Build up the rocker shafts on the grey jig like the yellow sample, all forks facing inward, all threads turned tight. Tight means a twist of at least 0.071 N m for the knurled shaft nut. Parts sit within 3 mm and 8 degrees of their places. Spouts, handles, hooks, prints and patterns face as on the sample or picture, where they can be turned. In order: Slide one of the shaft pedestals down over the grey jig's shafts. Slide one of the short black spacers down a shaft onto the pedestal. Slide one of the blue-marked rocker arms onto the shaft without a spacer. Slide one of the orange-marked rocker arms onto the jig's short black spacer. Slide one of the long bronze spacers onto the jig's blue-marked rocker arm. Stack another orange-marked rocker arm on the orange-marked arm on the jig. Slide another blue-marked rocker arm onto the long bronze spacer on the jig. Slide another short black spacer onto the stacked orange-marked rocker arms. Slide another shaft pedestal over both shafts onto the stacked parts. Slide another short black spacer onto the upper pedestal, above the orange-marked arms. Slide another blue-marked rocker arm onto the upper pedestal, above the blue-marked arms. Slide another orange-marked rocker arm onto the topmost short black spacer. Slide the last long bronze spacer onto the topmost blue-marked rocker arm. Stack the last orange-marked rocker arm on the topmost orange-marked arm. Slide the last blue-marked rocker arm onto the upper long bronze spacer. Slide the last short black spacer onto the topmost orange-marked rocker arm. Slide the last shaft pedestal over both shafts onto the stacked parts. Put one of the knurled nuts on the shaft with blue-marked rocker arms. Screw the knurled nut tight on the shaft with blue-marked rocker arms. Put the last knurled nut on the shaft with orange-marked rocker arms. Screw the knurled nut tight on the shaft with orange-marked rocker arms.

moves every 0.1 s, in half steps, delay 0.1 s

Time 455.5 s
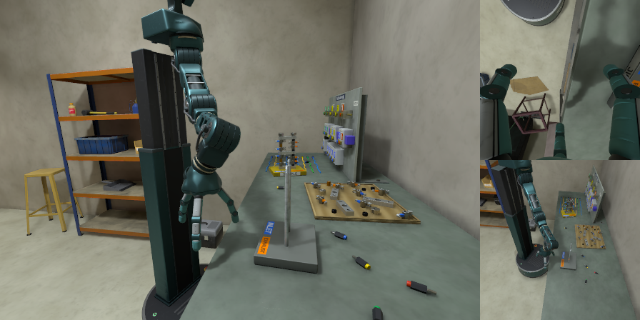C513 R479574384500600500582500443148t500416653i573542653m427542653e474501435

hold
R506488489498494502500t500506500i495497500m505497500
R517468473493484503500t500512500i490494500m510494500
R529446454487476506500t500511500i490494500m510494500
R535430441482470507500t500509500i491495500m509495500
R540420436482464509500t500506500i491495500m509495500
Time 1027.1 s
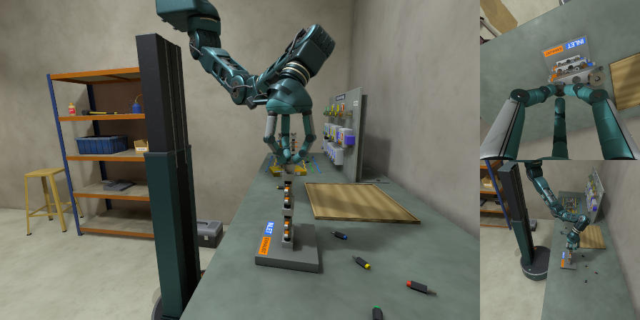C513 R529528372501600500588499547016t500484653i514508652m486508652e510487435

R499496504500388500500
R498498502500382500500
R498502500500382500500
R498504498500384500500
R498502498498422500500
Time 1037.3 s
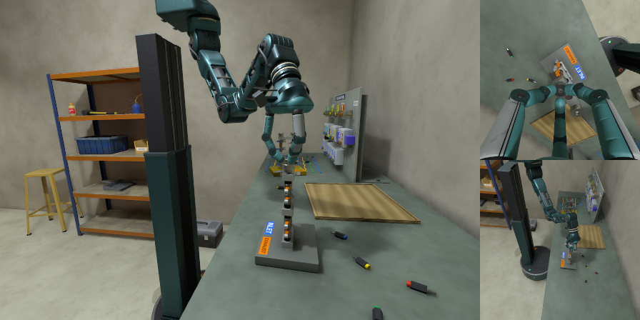C513 R529528372500600500479500598017t500484652i514508653m485508653e499501442

hold
hold
R500508500
R500516500502508500500
R500512502502548500500
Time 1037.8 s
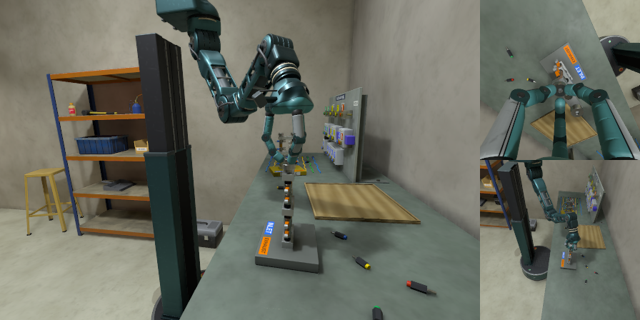C513 R529529373501600500479500598017t500484652i514508653m485508653e499501443

R502506502500594500500
R502506502500616502500
R502506500502620502500
R502506500502620500500m501500500
R500504500500612502500
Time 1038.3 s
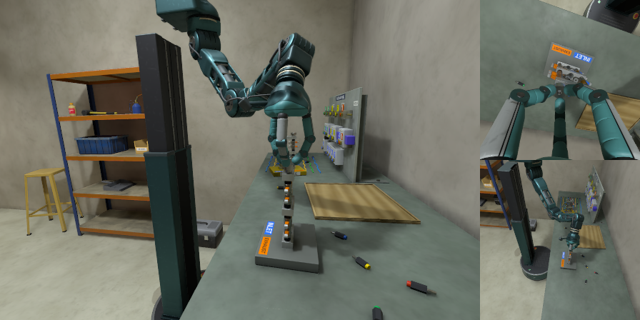C513 R529530373501600500556499583017t500484652i514508652m485508652e506495440

R500496500500572502500
R500488500500518502500
R500488500500456500500
R502494502500406500500
R497498504500386500500
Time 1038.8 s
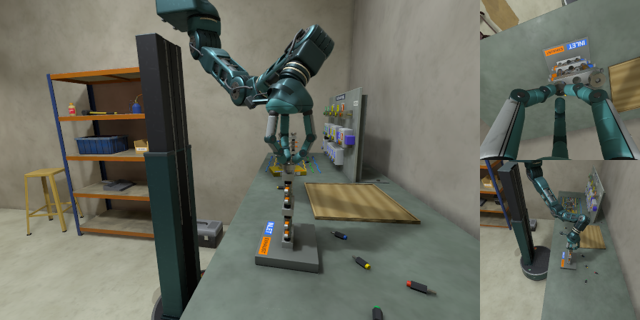C513 R530528372501600500583499556016t500484652i514508653m486508653e510489436

R498498502500382500500
R498502500500380500500
R498506498500390500500
R498510498498432500500
R500514500498484500500
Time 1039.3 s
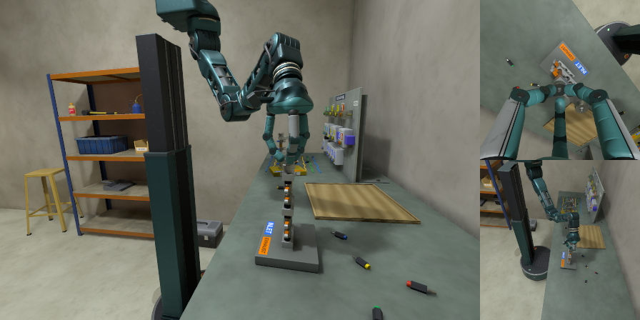C513 R529529373500600501490499599016t500484652i514508653m486508653e500500442

R499512504500546500500
R499506504502594500500
R502506502502616500500
R502506500502622502500
R500506500502622502500m499501501
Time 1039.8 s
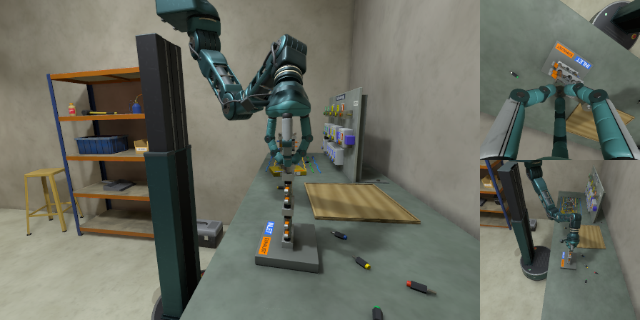C513 R529530373501600500535499594016t500483653i514508653m486508652e504498441

R500504500500614502500
R500496502500572502500
R500488502500520502500
R500490500500458502500
R500494500500408500500
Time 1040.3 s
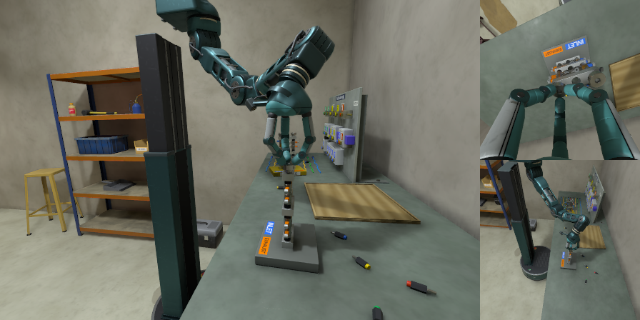C513 R529529373501600500589499545017t500484652i515508653m486508653e510488435

R497498504500386500500
R498498502500382500500
R498500500500382502500
R498504498500390502500
R498512498498430500500
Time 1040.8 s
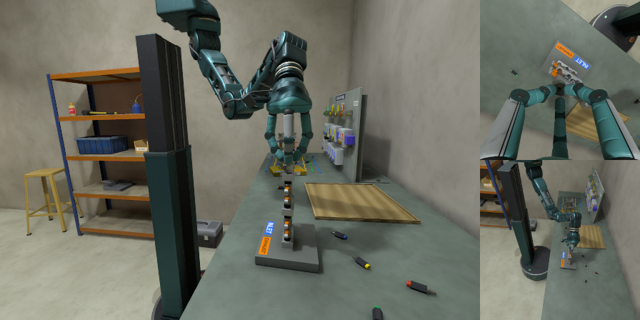C513 R529528373500600501510499600017t500484652i514508653m485508653e502499442

R500516500500482498500
R499512504502546498500
R499508504502596500500
R502508502500616502500m500500499
R502506500500622502500
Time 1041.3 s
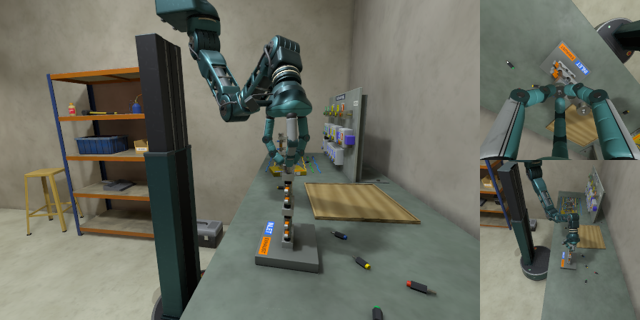C513 R529530373501600501514499599016t500483653i514508652m486508653e502500442

R502506500502622502500
R500504500502614502500
R500496502500572502500m500500501
R500488502500520502500
R502488500500456502500
